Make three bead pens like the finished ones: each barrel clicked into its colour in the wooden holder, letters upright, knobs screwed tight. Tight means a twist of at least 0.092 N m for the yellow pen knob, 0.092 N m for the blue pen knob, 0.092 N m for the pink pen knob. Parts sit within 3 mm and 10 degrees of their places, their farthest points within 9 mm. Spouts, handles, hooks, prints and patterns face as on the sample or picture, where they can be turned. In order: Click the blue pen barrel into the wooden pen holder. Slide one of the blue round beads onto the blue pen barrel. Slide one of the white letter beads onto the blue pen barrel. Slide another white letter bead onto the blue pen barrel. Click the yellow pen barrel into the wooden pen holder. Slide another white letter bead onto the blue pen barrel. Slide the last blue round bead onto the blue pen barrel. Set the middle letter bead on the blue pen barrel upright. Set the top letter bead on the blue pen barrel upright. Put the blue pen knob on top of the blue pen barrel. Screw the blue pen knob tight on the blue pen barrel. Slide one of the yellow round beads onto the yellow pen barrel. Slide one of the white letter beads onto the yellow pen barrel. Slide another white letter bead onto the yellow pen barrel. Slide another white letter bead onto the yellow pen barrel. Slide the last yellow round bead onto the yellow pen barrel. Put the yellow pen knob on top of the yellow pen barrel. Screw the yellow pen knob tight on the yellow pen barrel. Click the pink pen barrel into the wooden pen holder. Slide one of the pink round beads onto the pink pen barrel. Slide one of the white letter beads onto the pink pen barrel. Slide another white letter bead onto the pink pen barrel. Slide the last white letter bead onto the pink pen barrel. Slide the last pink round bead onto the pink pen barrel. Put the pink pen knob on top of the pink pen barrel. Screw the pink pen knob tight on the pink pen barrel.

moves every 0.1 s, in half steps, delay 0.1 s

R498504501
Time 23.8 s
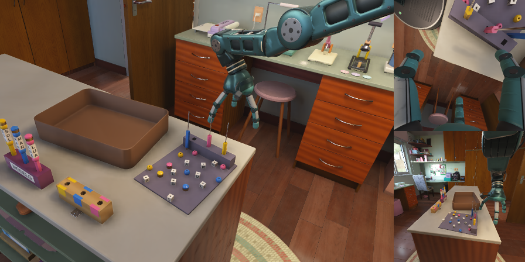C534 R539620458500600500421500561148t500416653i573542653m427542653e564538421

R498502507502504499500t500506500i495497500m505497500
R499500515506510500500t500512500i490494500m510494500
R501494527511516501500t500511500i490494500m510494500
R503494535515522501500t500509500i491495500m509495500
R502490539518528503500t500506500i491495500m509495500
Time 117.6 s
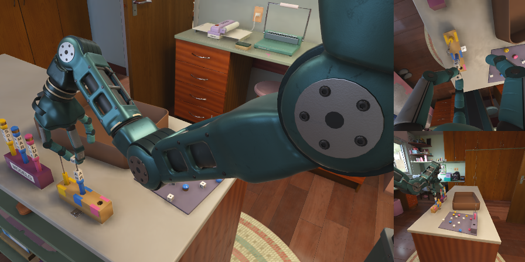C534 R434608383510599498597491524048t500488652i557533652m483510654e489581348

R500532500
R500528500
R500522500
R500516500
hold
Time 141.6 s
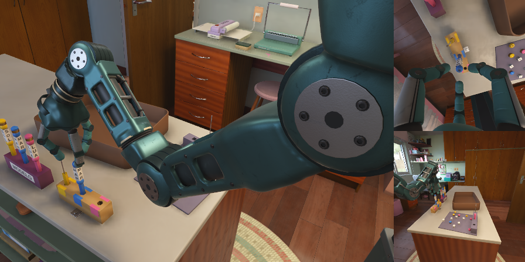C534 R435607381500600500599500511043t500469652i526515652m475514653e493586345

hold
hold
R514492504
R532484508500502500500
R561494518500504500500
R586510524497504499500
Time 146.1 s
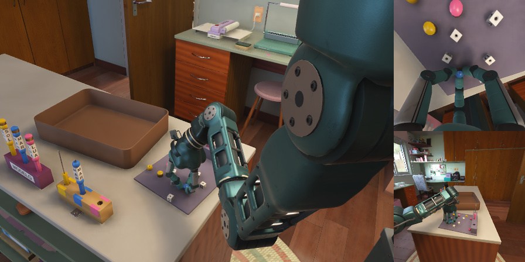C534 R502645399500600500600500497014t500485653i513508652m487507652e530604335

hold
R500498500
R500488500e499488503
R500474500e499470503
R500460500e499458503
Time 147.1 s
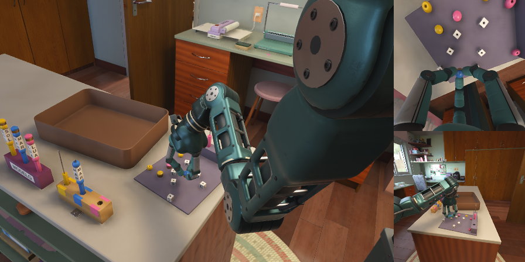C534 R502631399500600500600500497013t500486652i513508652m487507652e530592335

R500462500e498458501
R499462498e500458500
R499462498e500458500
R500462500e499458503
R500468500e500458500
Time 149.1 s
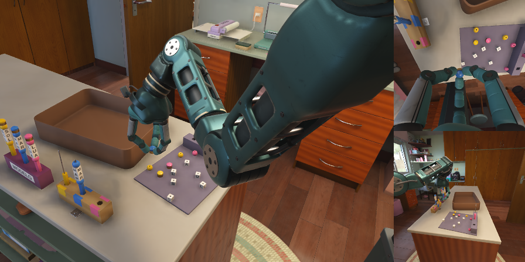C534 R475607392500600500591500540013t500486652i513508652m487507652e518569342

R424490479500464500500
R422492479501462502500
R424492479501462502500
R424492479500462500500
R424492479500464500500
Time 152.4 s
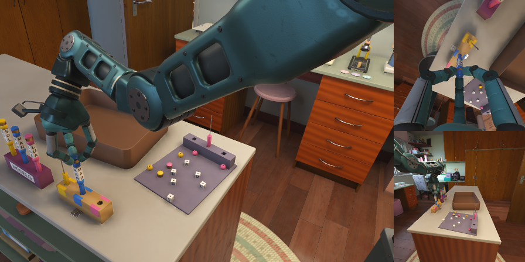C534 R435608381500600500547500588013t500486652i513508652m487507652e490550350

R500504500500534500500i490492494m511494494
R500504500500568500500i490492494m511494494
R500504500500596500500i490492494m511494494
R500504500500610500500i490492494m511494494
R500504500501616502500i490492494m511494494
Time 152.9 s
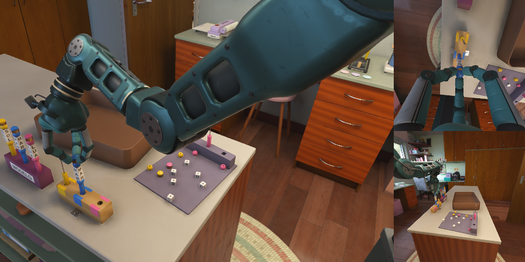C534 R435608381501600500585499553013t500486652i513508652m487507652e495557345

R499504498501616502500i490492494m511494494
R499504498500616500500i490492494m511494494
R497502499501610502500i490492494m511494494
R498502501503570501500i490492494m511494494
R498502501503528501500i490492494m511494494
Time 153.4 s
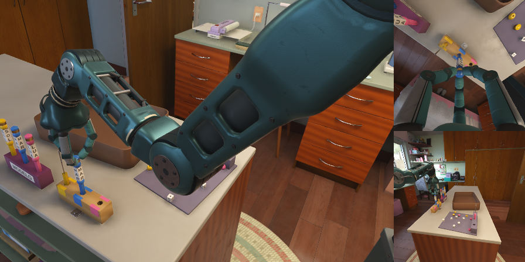C534 R435608381500600500591500458013t500486652i513508652m487507652e501567334

Ri490492494m511494494
Ri490492494m511494494
Rt500506497i493494496m508496496
R500506500t500502499i497498499m503499499
R501510502500498500500t500499500i501500500m499500500
R501510502499492498500t500499500i501501500m499501500
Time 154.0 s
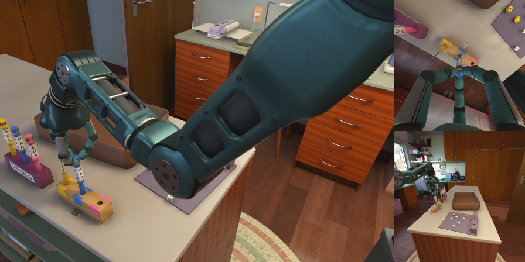C534 R435608381500600500589501454014t500485652i514508652m487507652e501567332

R500508500499478498500t500498500i502501500m498501500
R500508500499442498500t500498500i502501500m498501500
R501504502500408500500t500497500i503502500m497502500
R501502502498390501500t500497500i502501500
R500500500498384501500
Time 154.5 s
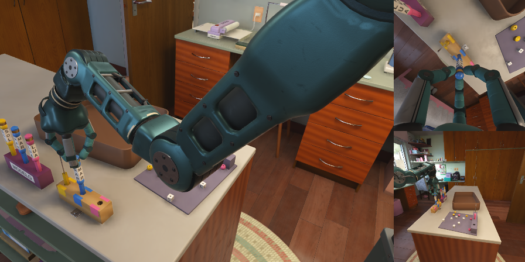C534 R435609381501600500600499491020t500482652i516509652m484509652e500566336

R501500502500384500500
R499502503500384500500
R496502501500384500500
R498502501498392501500
R499500498498432501500
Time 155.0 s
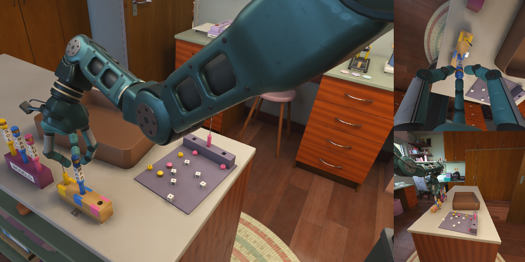C534 R435609381500600501549499587024t500480653i517510652m483510652e489549350

R499500498498474501500
R500502500500496500500
hold
R500504500500498500500t500503500i498499500m502499500
R500504500500486500500t500505500i496498500m504497500
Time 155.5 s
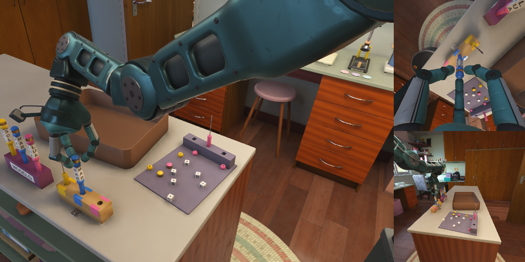C534 R436609381500600500530500595024t500480653i517510652m483510652e487547352

R498504501500472500500t500505500
R499504503500472500500t500505500i496498500m505497500
R500504500500480500500t500503500i496498500m505497500
R500504500502496499500t500502498i497498498m503498498
R500506500502516499500t500506496i492496495m507496495
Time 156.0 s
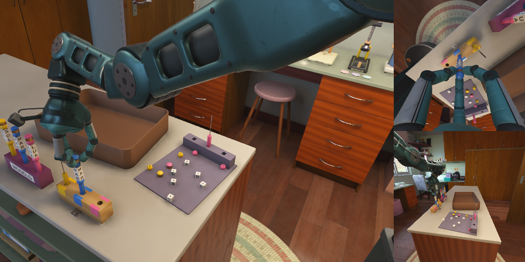C534 R435609381500600500513500599015t500485653i514508653m487508653e485542353

R501506502500552500500t500510495i488493493m512493492
R501504502500584500500
R500502500500600500500
R499502498500604500500t500508496
R499502498499604503500
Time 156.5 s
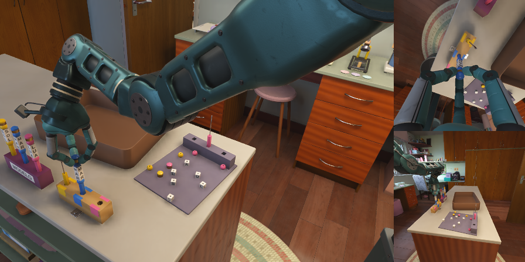C534 R435609381501600500567499574012t500486652i513508652m488507652e494556346

R499502498501604502500m511494494
R500502500500604500500
R499502498500604500500
R501502497500604500500
R499502498500596500500
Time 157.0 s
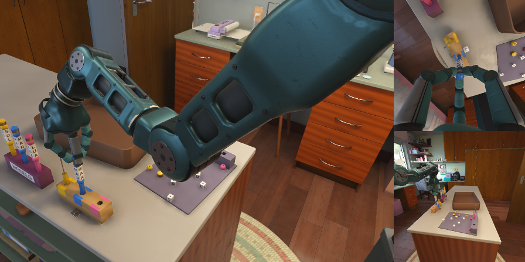C534 R435609381500600500599500488012t500486652i513508652m488507652e501566335

R500502500501562502500
hold
hold
R500500500
Rt500506497i491494495m508496496
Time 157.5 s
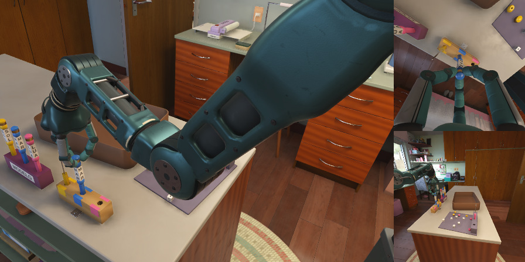C534 R435609381499600500588501453012t500486652i513508652m488507652e501567332

Rt500502499i497498499m503499499
R500498500t500499500i501500500m499500500
R500498500500492500500t500499500i501501500m499501500
R500500500500478500500t500498500i501501500m499501500
R502502499499442498500i502501499m498501499
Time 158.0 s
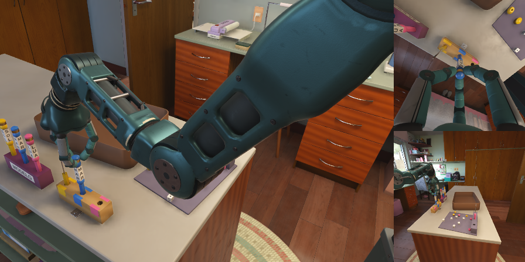C534 R435609381500600500592500460017t500484652i515509653m486508652e501567333

R502502499499408498500t500498499i502501499m498501499
R501502502500390500500t500498500
R499504503500384500500t500499500
R498502501500384500500t500498501i500500501m499501501
R498502501498384501500i500500501m498501501
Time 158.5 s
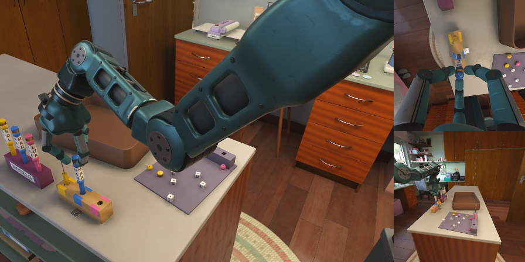C534 R436609381501600501591499542021t500482652i517510652m484509651e498562341

R498502501498384501500
R498502501500392500500t500499500
R500500500500432500500t500499500
R499500498498474501500
R500502500i501500500
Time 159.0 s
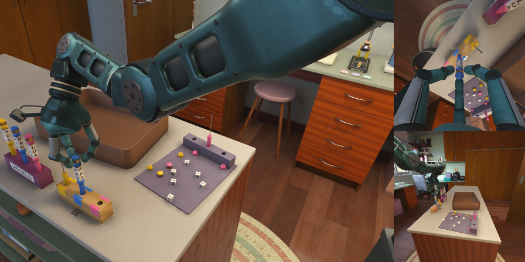C534 R435609381500600500530500595024t500480652i517510653m483510652e488547352

hold
hold
hold
hold
R500504500
R501504502502500499500
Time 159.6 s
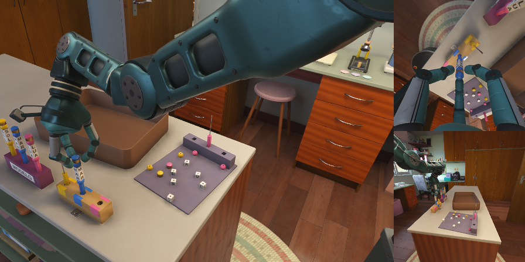C534 R435609381500600500530501595024t500480652i518510653m483510652e487547352

hold
hold
hold
R500502500500486500500t500505500i495497500m504498500
R500502500500472500500
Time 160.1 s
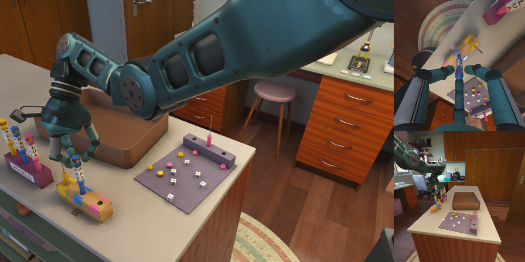C534 R436609382500600500529500596024t500480652i518510653m483510652e487547352

R498504501500470500500t500505500m504498500
R498506501500478500500t500505500i495497500m504498500
R500506500500494500500t500500499i499500500m504497500
R500504500500516500500t500503498i495497497m504497497
R500506500499554498500t500507496i491495494m509495494
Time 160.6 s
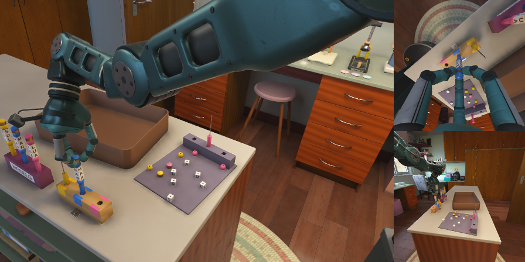C534 R435609381500600500513500599015t500484653i514508653m487508653e484542353

R498504501500586500500t500511495i487492492m511493492
R500502500500602500500t500509496i490494495m510494495
R502502499501604502500t500510495i489493494m510494494
R501502497501604502500
R499502498501604502500t500510496
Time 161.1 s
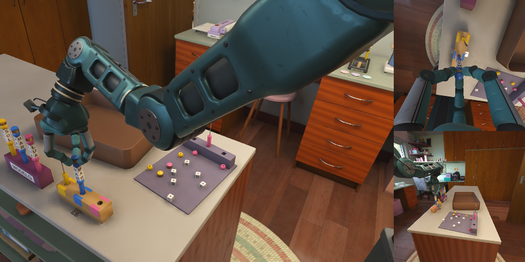C534 R436610382501600501580499560012t500485652i512507652m488507651e494556346

R499502498500604500500
R499502498500602500500
R500502500501602502500
R499502498501596502500
R497502499501562502500
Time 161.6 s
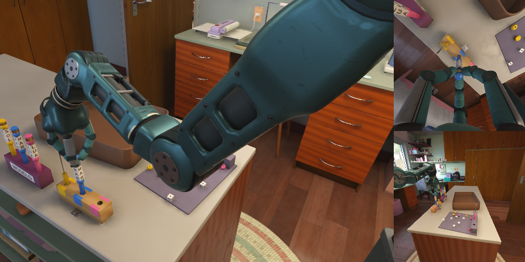C534 R436610382500600500596500471012t500485652i512507652m488507651e501566335

hold
R500502500500504500500
hold
Rt500508496i492495495m507495496
R500500500t500503499i497498499m503498499
R500498500499498498500t500499500i501500500m499500500
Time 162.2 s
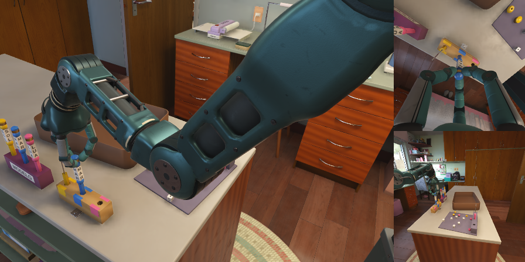C534 R435610382500600500588500453013t500485652i512507652m487507651e501567332

R500498500499492498500t500499500i501501500m499501500
R500500500500478500500t500498499i501501499m499501499
R502502499500442500500t500498499i502501499m498501499
R502502499500408500500t500497500i503502500m497501500
R500502500498390501500i502501500m499501500
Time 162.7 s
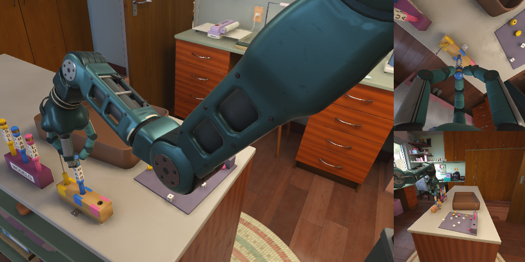C534 R436609381501600500598499481019t500482652i515508652m485509651e501567334

R498502501498384501500
R499502503500384500500t500499500i501501500m499500500
R499502503500384500500m499501501
R498502501500386500500
R498502501500392500500m499501501
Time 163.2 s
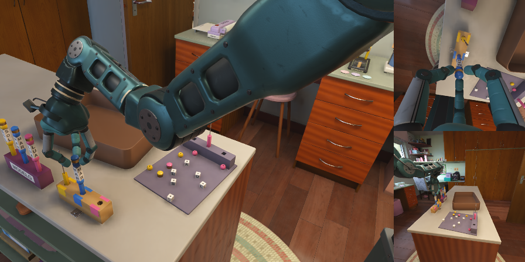C534 R435609382500600501558499582023t500480652i517510652m483510652e492553348

R500502500498432501500
R499500498498474501500
hold
R500502500
R500504500500498500500t500503500i499499500m502499500
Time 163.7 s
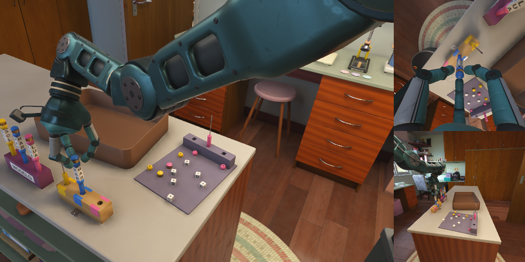C534 R435609381500600500530500595024t500480652i517510652m483510652e488547352

R499504503500484500500t500505500i497498500m504498500
R500504500500472500500t500505500m504498500
R500504500502472499500t500505500i497498500m504497500
R500504500501480497500t500500499i496498500m504497500
R501504502499496498500t500499500i501500500m502499500
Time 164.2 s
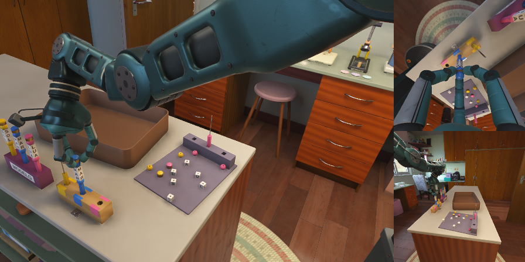C534 R435609381500600500514500599015t500485653i515509652m487508653e485543353

R499504503500516500500t500504498i496498498m505497497
R499504503500552500500t500509497i491495495m509495494
R500504500500584500500t500510496i489494494m510494494
R502504499501600502500m511494494
R502502499501604502500t500509496i489493494m512493494
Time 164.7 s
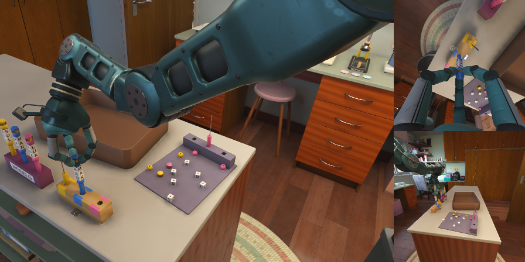C534 R435610382501600500552500585013t500486652i514508652m488507652e489549351

R499502498500604500500
R499502498500604500500
R499502498500604500500m512494493
R500502500501604502500
R500502500501604502500
